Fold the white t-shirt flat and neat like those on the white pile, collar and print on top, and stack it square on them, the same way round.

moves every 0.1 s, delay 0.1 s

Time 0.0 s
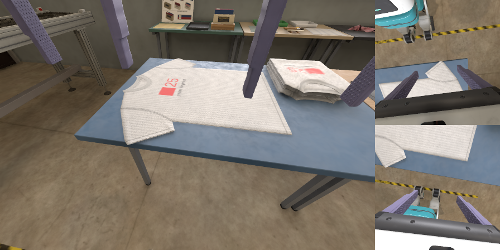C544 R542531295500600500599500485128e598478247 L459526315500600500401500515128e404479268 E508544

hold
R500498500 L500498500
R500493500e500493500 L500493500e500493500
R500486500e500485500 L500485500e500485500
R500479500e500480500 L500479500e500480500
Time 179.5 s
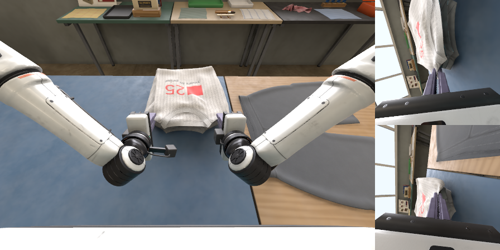C553 R531602336499547588501588453003e583519299 L470602337499547588500588453006e422517300 E500553

R501500500
hold
hold
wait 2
R500495503
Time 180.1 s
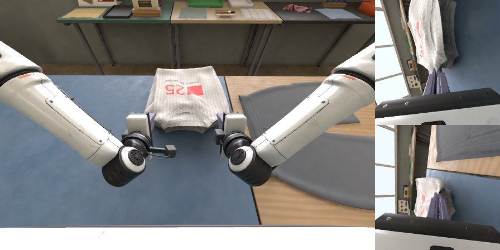C553 R532601336500548588501588452003e582518299 L470601337499547588500588453006e422517300 E500553

R499490507498500500500
R498488511496500500500
R498489515496500500500
R498492519496500500500
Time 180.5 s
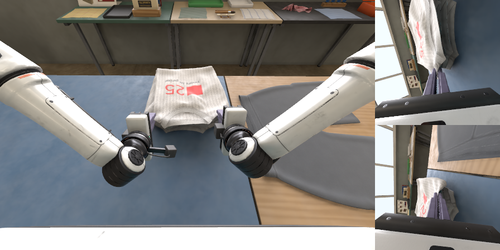C553 R531598339500550587501587450003e584514297 L470601337499547588500588453006e422517300 E500553

R497495520496500500500
R497498518496500500500
R498499514
R499499508499499500500
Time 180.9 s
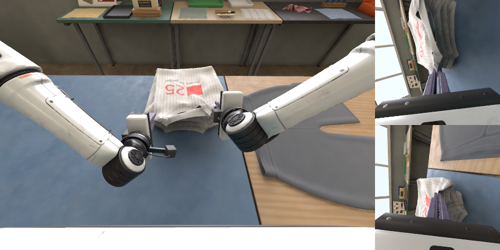C553 R530596347500555583501583445003e587509295 L470601337499547588500588453006e422517300 E500553

hold
hold
hold
hold
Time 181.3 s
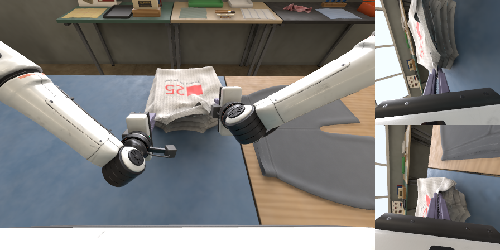C553 R530595349499556583501583444003e588509295 L470601337499547588500588453006e422517300 E500553

R500505500499500500500 L500500502
R500509501498500500500e503507502 L500499504499500500500
R501512503497500500500e508514502 L500499506
R501513503496500500500e510517502 L500498507499500500500
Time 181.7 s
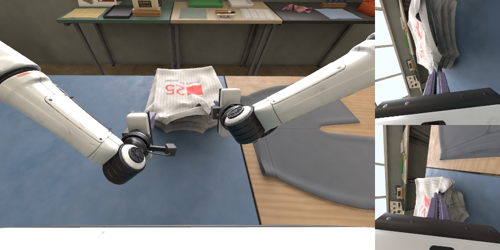C553 R530598350499558582501582442003e588511295 L470601338499548588500588452006e422516300 E500553

R502513503496500500500e507513501 L500498506
R501511502497500500500 L500499505
hold
hold
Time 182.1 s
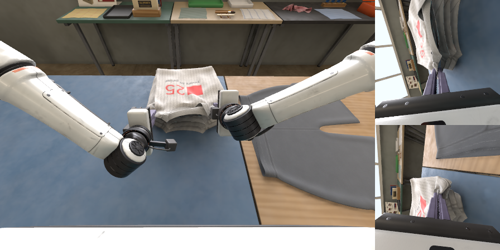C553 R530603351499561579501579439003e591516296 L470601340499549587500587451006e421515299 E500553

R501504500 L500500501
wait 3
R498503500
R495503500
R491503500
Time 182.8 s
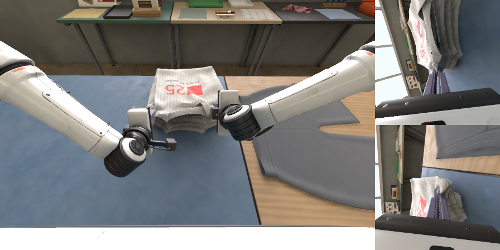C553 R530603351500561579501579439003e590516296 L470601340499548587500587452006e421515299 E500553

R486503499
R484503499
R484503500
R484503499
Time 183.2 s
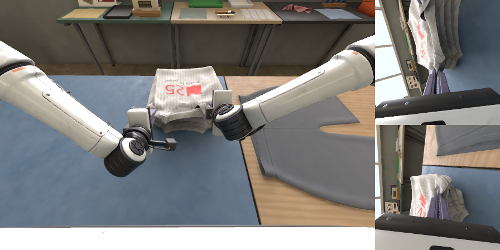C553 R526603351501561579501579439003e586517298 L470601340499548587500587452006e421515299 E500553

R484503499
R487503499
R490502499
hold
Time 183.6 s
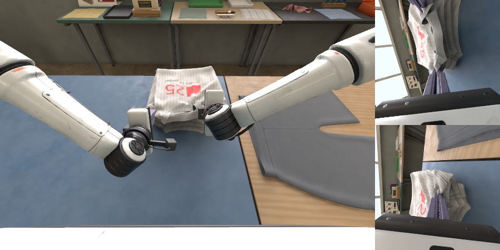C553 R521603351501561579501579439003e581518299 L470601340499548587500587452006e421515299 E500553

hold
hold
hold
hold
R500497499e501493498
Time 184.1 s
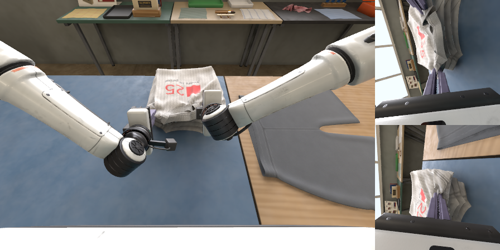C553 R519603351500561579501579439003e581518300 L470601340499548587500587452006e421515299 E500553

R503492499
R508490498
R512492497
R517495497501500500500
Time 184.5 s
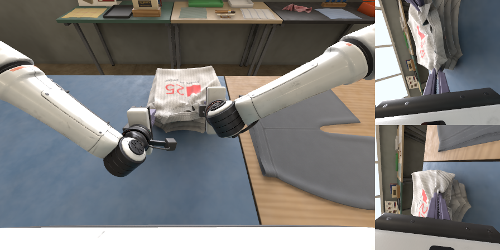C553 R522599350499562579501579438003e583515298 L470600340499549587500587451006e421515299 E500553

R519498497502500500500
R518499498502501500500
R515499498502501500500
R509500499
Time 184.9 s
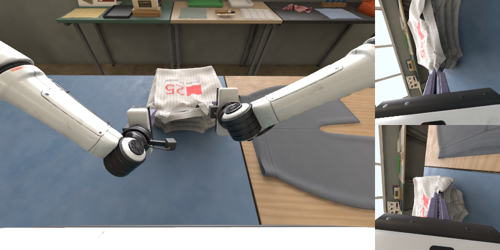C553 R529598349500560580501580440003e590514295 L470600340499549587500587451006e421515299 E500553

hold
hold
hold
hold
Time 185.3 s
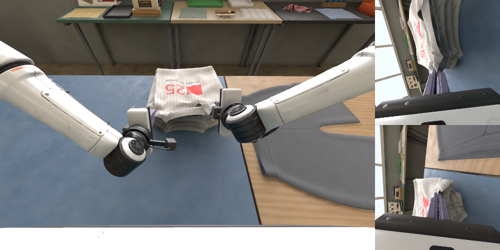C553 R531598349500559581500581441003e592514295 L470600340499549587500587451006e421515299 E500553

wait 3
R500502501501500500514
R500505502502500500500
R500505502503500500500
R500504501502500500516
R500502499501500500500
